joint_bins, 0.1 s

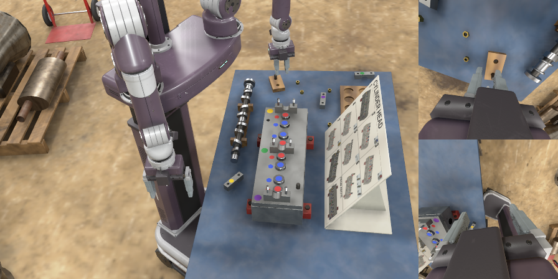R joints 33 17 38 118 1 7 18, 282 -333 231, 1 0 -100, -79 -61 0, 94. L joints 81 38 59 87 -11 -4 -115, 104 455 79, 1 0 -100, -71 -71 -1, 29. Torso joints 902. Base. Camera 975 -797 1196, -53 49 -69, 75 65 -12

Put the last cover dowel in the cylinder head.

128 128 128 128 128 128 128 255 135 130 130 124 125 129 124 77 128 128 128 128
